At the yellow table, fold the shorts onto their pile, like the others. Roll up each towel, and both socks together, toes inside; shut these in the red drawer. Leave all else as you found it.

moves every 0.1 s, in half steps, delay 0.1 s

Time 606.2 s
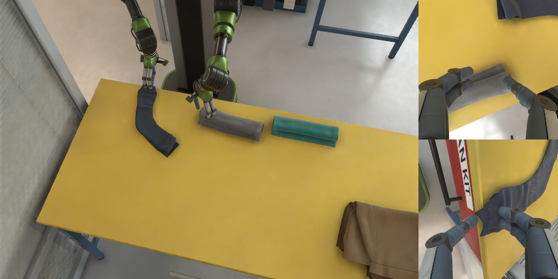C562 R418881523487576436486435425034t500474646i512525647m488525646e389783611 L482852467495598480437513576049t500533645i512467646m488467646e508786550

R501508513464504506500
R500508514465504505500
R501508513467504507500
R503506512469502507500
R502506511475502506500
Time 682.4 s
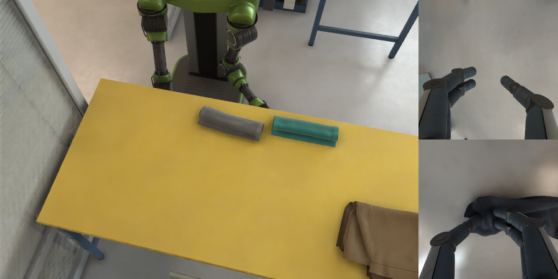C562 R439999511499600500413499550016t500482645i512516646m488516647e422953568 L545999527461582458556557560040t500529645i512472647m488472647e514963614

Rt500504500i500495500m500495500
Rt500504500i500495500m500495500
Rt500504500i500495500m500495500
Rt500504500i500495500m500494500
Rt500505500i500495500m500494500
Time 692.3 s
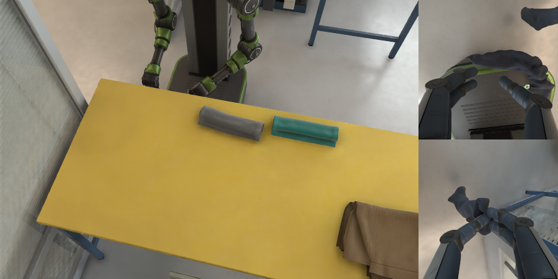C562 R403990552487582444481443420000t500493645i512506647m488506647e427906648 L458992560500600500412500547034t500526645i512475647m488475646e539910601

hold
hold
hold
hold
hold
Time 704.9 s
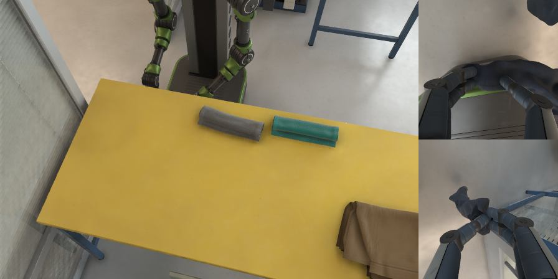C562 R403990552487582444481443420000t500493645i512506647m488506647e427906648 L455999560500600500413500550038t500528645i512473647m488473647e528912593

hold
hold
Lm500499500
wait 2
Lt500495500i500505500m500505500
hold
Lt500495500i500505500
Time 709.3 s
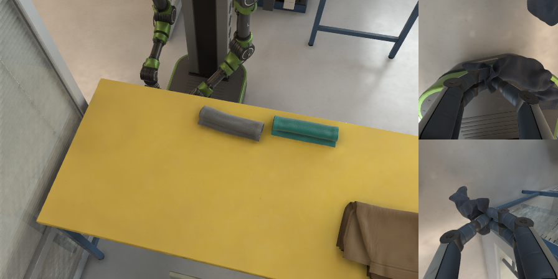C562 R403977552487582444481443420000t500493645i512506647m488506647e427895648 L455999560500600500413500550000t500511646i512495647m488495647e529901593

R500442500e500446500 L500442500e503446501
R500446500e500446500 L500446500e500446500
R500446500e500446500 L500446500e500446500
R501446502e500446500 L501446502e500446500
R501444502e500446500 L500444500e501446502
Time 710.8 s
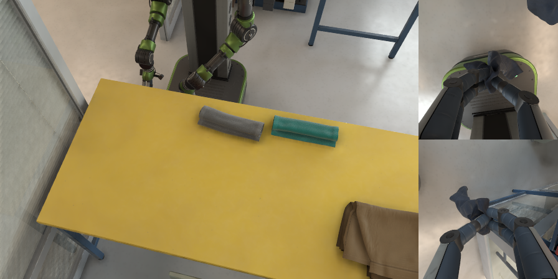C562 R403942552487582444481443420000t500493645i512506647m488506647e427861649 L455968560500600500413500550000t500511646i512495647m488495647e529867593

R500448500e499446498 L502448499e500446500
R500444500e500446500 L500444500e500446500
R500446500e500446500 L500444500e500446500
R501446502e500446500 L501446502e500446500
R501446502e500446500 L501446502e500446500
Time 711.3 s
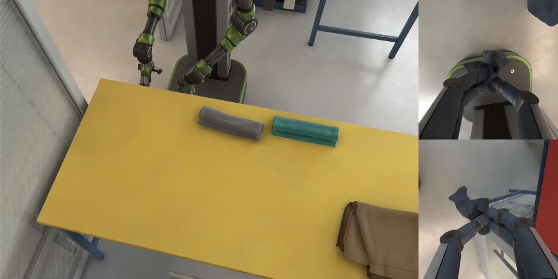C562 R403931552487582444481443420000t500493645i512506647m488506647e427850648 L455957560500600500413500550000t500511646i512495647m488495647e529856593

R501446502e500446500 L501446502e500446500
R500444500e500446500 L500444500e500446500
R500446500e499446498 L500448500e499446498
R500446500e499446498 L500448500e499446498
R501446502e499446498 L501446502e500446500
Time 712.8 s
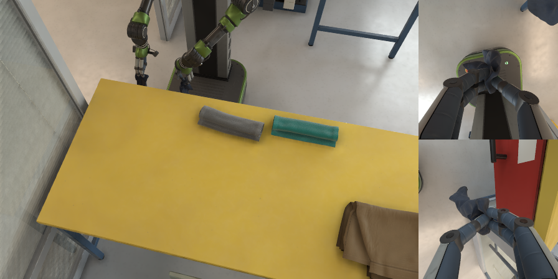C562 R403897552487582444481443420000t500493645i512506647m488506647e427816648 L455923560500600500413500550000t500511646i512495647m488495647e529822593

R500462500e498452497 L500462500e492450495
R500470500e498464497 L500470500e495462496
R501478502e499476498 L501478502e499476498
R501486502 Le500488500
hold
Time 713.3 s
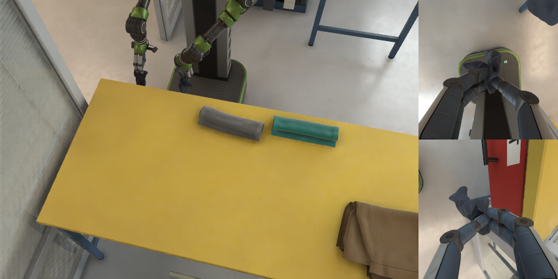C562 R403891552487582444481443420000t500493645i512506647m488506647e427807648 L455916560500600500413500550000t500511646i512495647m488495647e528812593

hold
hold
hold
hold
R500494500 L500496500
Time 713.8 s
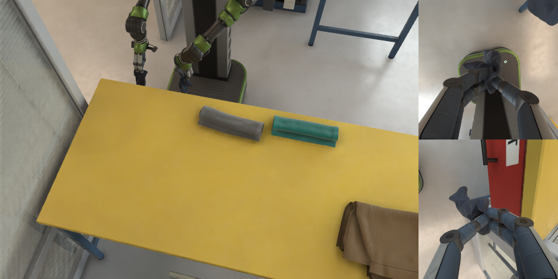C562 R403890552487582444481443420000t500493645i512506647m488506647e427806648 L455916560500600500413500550000t500511646i512495647m488495647e528812593

R502484499e499486498 L500484500e500486500
R501468502e499470498 L501468502e500470500
R501450502e500454500 L503450501e504454502
R501436502e501448502 L503436501e508448505
R501438502e501446502 L501438502e505446504
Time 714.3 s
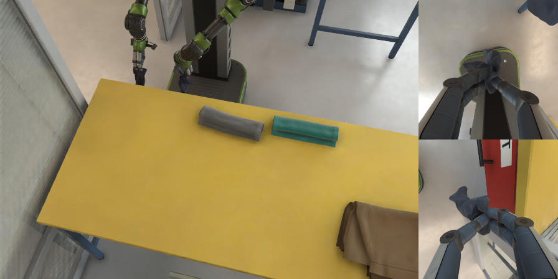C562 R403883552487582444481443420000t500493645i512506647m488506647e427800648 L455909560500600500413500550000t500511646i512495647m488495647e529806593

R501440502e500446500 L500440500e504446502
R501444502e500446500 L500444500e500446500
R500444500e500446500 L500444500e500446500
R500446500e499446498 L500446500e500446500
R500446500e499446498 L501448502e500446500
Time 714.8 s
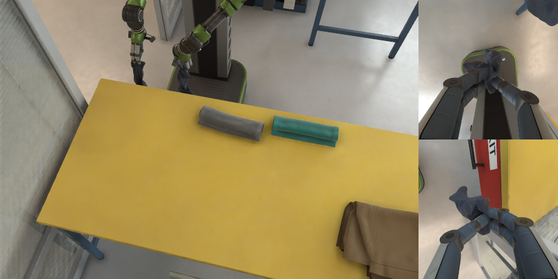C562 R403872552487582444481443420000t500493645i512506647m488506647e427791649 L455898560500600500413500550000t500511646i512495647m488495647e529797593

R501454502e498448497 L501454502e495446496
R503468501e498458497 L501468502e492456495
hold
hold
hold
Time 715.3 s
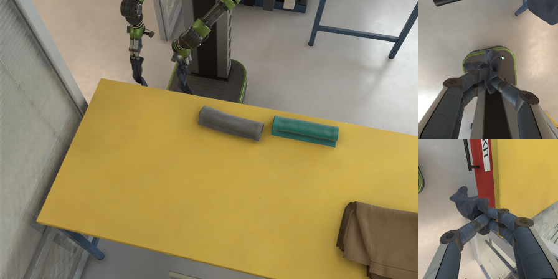C562 R403865552487582444481443420000t500493645i512506647m488506647e427781648 L455891560500600500413500550000t500511646i512495647m488495647e528787593

L500498500
hold
hold
hold
hold
hold
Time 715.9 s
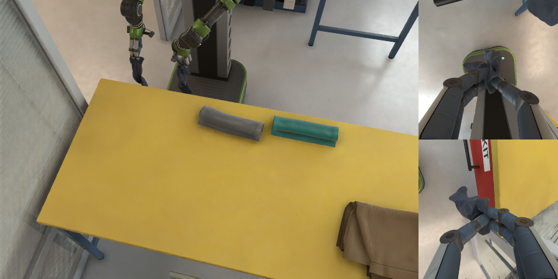C562 R403865552487582444481443420000t500493645i512506647m488506647e427781648 L455891560500600500413500550000t500511646i512495647m488495647e528787593

hold
hold
hold
hold
hold
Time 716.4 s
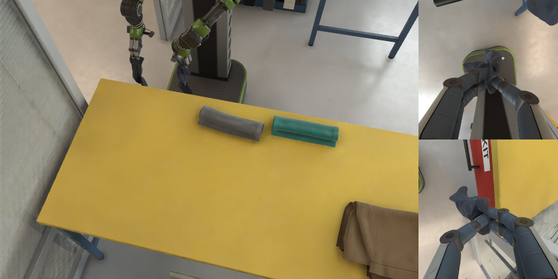C562 R403865552487582444481443420000t500493645i512506647m488506647e427781648 L455891560500600500413500550000t500511646i512495647m488495647e528787593

hold
hold
hold
hold
hold
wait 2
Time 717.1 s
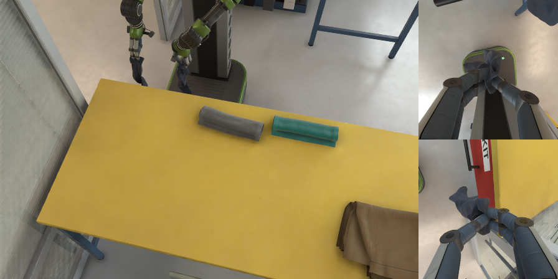C562 R403865552487582444481443420000t500493645i512506647m488506647e427781648 L455891560500600500413500550000t500511646i512495647m488495647e528787593

hold
hold
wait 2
R501494502 L501496502499504498500
R502486503498500501500 L504490502497508499500
R503478505495500503500 L507486503496512498500
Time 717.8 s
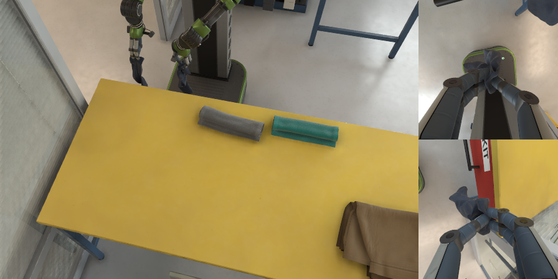C562 R403865552487582444481443420000t500493645i512506647m488506647e427781648 L455891560500600500414500550000t500511646i512495647m488495647e528787593

R504472507493500504500 L509482504495516496500
R504464507490500504500 L510478505494520494500
R504458507490500504500 L513474501491522494500
R505450504489500505500 L516468499490524492500
R507442503487500506500 L521464499489526490500
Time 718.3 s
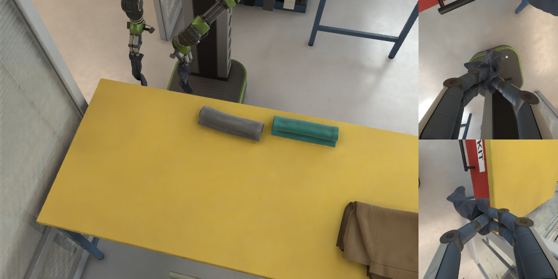C562 R404859553485579440482439423000t500493645i512506647m488506647e428779653 L456887560503600496420505560000t500511646i512495647m488495647e530787594

R507434500485500507500 L524460497487530487500
R506428499483500506500 L528456492486532485500
R505418497481500507500 L532450487483532485500
R504412495480500506500 L536444482482532483500
R506406494480500506500 L540438477480530479500
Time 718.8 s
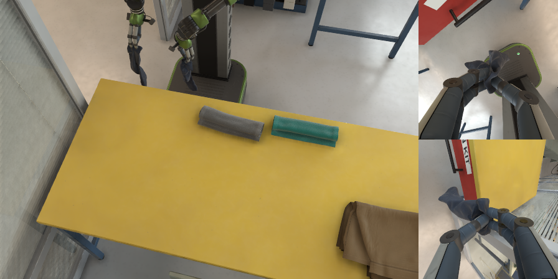C562 R405843553482571431485429431000t500493645i512506647m488506647e427774663 L462877558510598484437519576000t500510646i512495647m488495647e536786597

R506402491480500506500 L542434473477530479500
R505402490478500507500 L543430471477528479500
R505402490477500505500 L542426469478526481500
R505406490479500504500 L541424467478522481500
R507410489481500503500 L538424467479520482500
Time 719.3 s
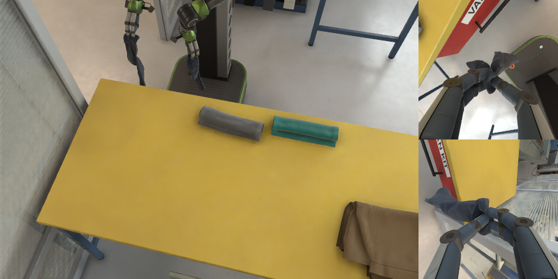C562 R405825551480560423487420441000t500493645i512506647m488506647e426771669 L470865553518593468456537582000t500510646i512495647m488495647e540785599

R505416490483500503500 L534424467478516483500
R505422490483500503500 L529426467479514485500
R506430491485500502500 L525426468479512489500
R506438491485498502500 L521428470480512491500
R506446494487498501500 L515430472482510495500
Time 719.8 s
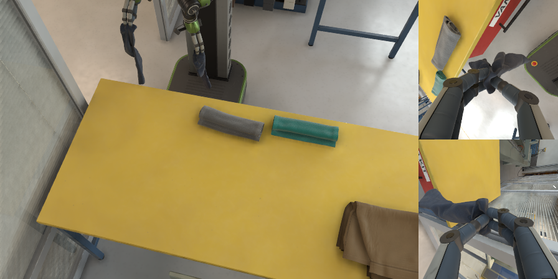C562 R407807548479550416489413452000t500493645i512506647m488506647e424768672 L477849546523585452471553580000t500510645i512495647m488495647e544785602

R507456496489498502500 L506432472483510496500
R505466497 L497434473484508501500
R505476497494500501500 L491438475484508505500
R504486495 L484440475485510507500
R506492494497498499500 L481442474485510510500
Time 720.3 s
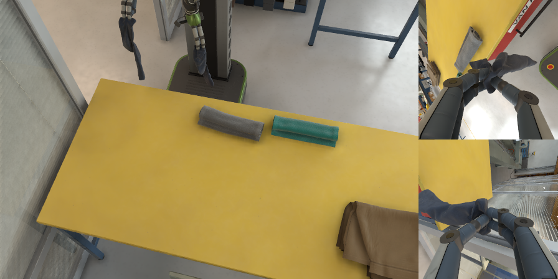C562 R408798547479543412490410458000t500493645i512506647m488506647e421767674 L478833539519578440477563574000t500510645i512495647m488495647e546784603

R506494491 L481442474486510511500
R504494488498498501500 L483442473486510511500
R504494483 L486442471485510510500
R505494478498498501500 L489442467485510510500
R504492472 L490440466485510510500
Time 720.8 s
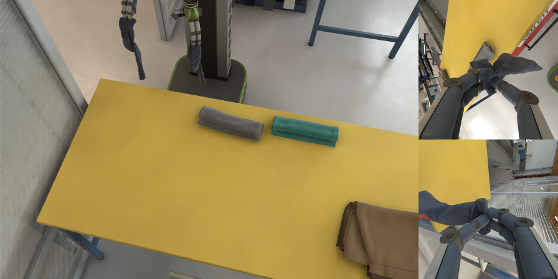C562 R409797545480542412491409459000t500493645i512506647m488506647e420768673 L475822534510573432478568570000t500510645i512495647m488495647e546784603

R505492466 L494440464485512510500
R504490462 L497440464485512507500
R505490459498500501500 L501440464484512505500
R505490455 L503440463484512505500
R504490450497498499500 L505442464483512506500
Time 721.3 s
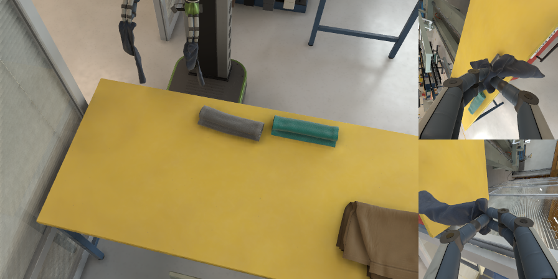C562 R410795538480541411491409460000t500493645i512506647m488506647e419773665 L473810526500565424479574564000t500510645i512495647m488495647e545784604

R503488444 L509442461483512503500
R503486441 L513444461482512502500
R505484436 L515444460481512500500
R505484433 L518446461481510500500
R505484429 L520446461483510499500
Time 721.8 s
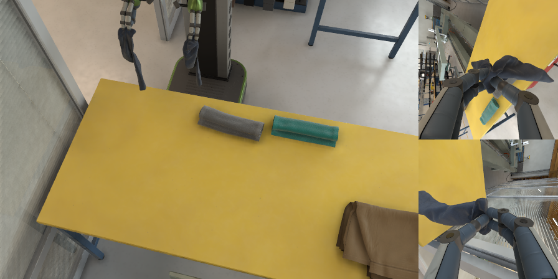C562 R411793526481540410491409461000t500493645i512506647m488506647e419780651 L475797518491556417483581556000t500510645i512495647m488495647e544784606

R504482424500502500500 L523448462482512497500
R505480421 L528450461481512496500
R504476417502502499500 L529452463482512495500
R504474417 L532456464481510493500
R504474417503500498500 L530460465483510492500
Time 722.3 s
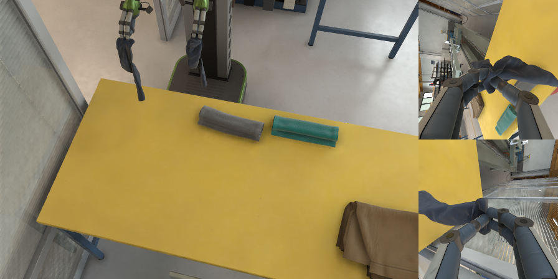C562 R412789510480541411491409460000t500493645i512506647m488506647e419785632 L480786509485545412489588547000t500510645i512495647m488495647e541784608

R505474421504500500500 L529464467483510492500
R503472425504500500500 L530468472485510491500
R502472432504500500500 L529472475487508491500
R503472437504502500500 L527476479489506490500
R503474444504502500500 L524480482490506492500
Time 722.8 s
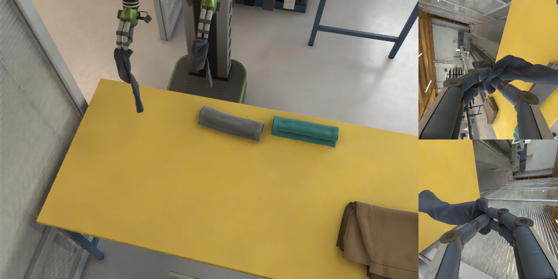C562 R413784493480543412490410458000t500493645i512506647m488506647e419786610 L486779502481536409498593537000t500510645i512495647m488495647e539784610

R503474448504502500500 L523484483490506492500
R501476457504500500500 L522486486493506493500
R500480462 L519488488493504493500
R500484469 L514490491
R501486476502500499500 L510494494495502496500
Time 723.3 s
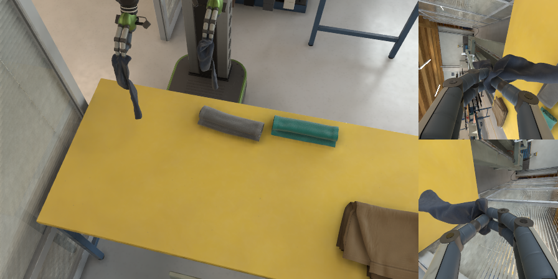C562 R413779482480546414489411455000t500493645i512506647m488506647e420784595 L491776498479532408505595532000t500510645i512495647m488495647e537784610

hold
R501494494 L503498501
R500496500 L501498502
hold
hold
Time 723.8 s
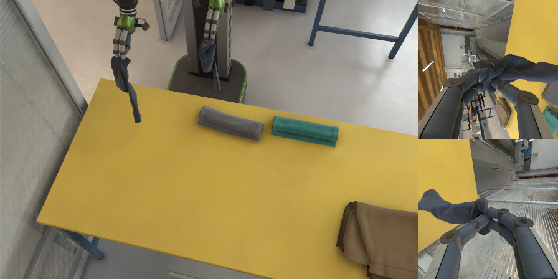C562 R413778479480547414489412454000t500493645i512506647m488506647e420783591 L492775497478531407507595530000t500510645i512495647m488495647e536784610

hold
hold
hold
R500500504 L500498504
hold
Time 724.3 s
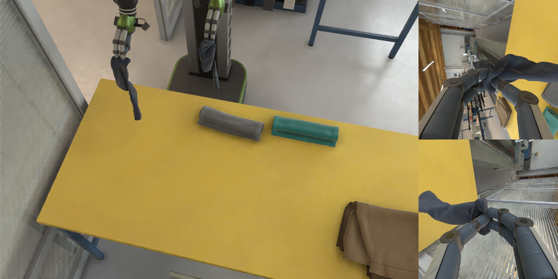C562 R413777479480547414489412454000t500493645i512506647m488506647e420783591 L492775497478531407507595530000t500510645i512495647m488495647e536784610

hold
hold
hold
hold
B501500500
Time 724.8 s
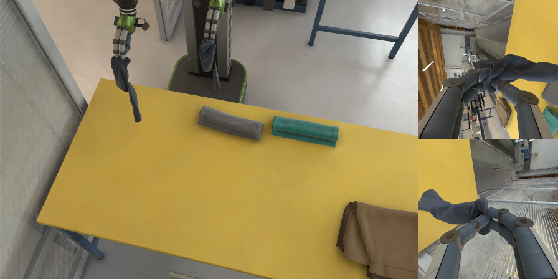C562 R413778479480547414489412454000t500493645i512506647m488506647e420783591 L492775497478531407507595530000t500510645i512495647m488495647e536784610

B507500500
B520499500
B533499499
B542498499
R495508484 B547498499
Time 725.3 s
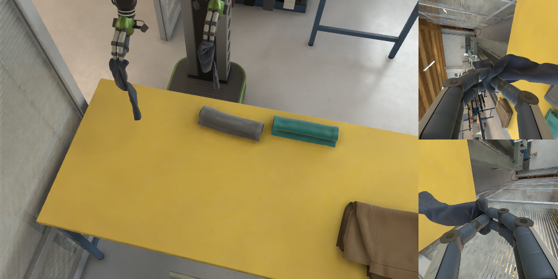C562 R412776474480547414489411455000t500493645i512506647m488506647e418783583 L491774492478530407506595529000t500510645i512495647m488495647e534784603

L497502492502500499500 B546498499
L499498503 B540499499
B529499500
B516500500
hold
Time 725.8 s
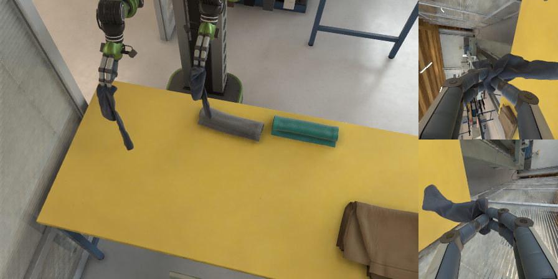C562 R404779448480548415489412454000t500493645i512506647m488506647e412783562 L483776466478532408507595531000t500510645i512495647m488495647e528784581

hold
hold
hold
hold
hold
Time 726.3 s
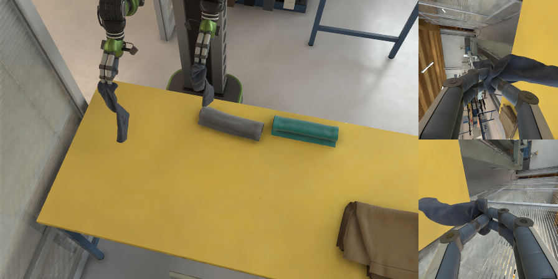C562 R405777451480547414489412454000t500493645i512506647m488506647e412783562 L484774469478531407507595530000t500510645i512495647m488495647e528784580

hold
hold
hold
hold
hold
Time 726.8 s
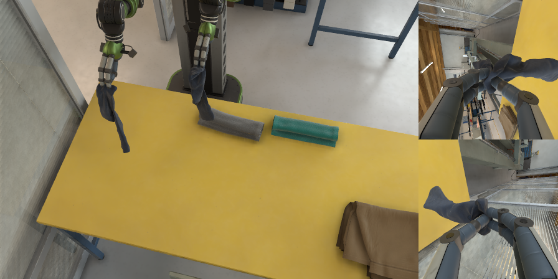C562 R405777449480547414489412454000t500493645i512506647m488506647e412783561 L484775467478531408507595530000t500510645i512495647m488495647e528784580

hold
hold
hold
hold
hold
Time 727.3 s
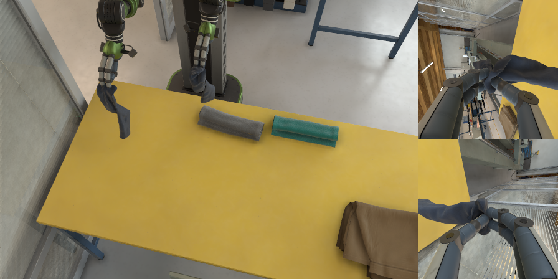C562 R405778449480547414489412454000t500493645i512506647m488506647e412783561 L483775467478531408507595530000t500510645i512495647m488495647e528784580

hold
hold
hold
hold
hold
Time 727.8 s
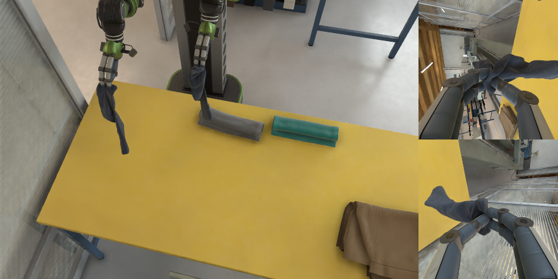C562 R405778449480547414489412454000t500493645i512506647m488506647e412783561 L484775467478531408507595530000t500510645i512495647m488495647e528784580

hold
hold
hold
hold
hold
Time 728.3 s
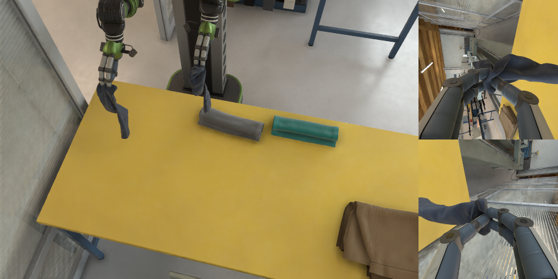C562 R405778449480547414489412454000t500493645i512506647m488506647e412783561 L484775467478531408507595530000t500510645i512495647m488495647e528784580

hold
hold
hold
hold
hold
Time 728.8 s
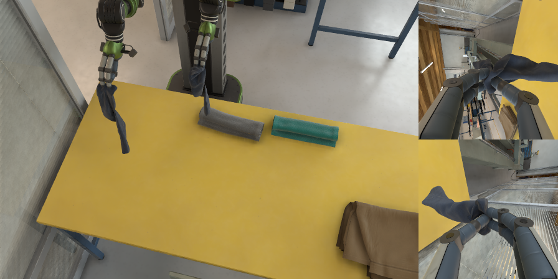C562 R405778449480547414489412454000t500493645i512506647m488506647e412783561 L484775467478531408507595530000t500510645i512495647m488495647e528784580

hold
hold
hold
hold
hold
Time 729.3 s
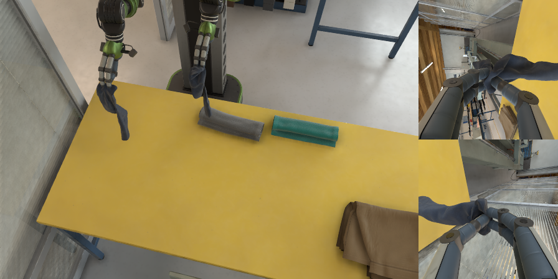C562 R405778449480547414489412454000t500493645i512506647m488506647e412783561 L484775467478531408507595530000t500510645i512495647m488495647e528784580

hold
hold
hold
hold
hold
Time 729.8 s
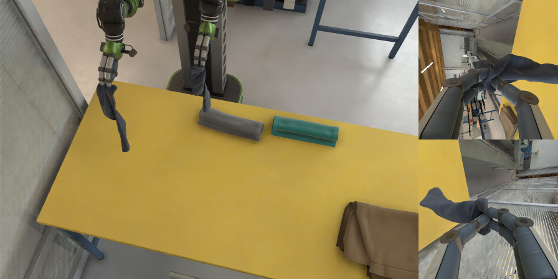C562 R405778449480547414489412454000t500493645i512506647m488506647e412783561 L484775467478531408507595530000t500510645i512495647m488495647e528784580

hold
hold
hold
hold
hold
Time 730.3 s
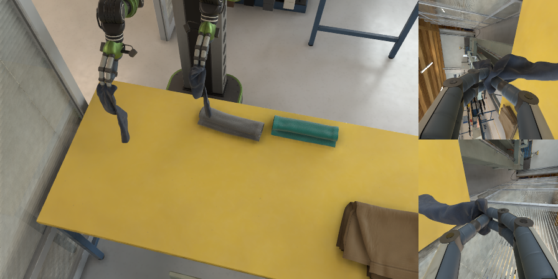C562 R405778449480547414489412454000t500493645i512506647m488506647e412783561 L484775467478531408507595530000t500510645i512495647m488495647e528784580

hold
hold
hold
hold
hold
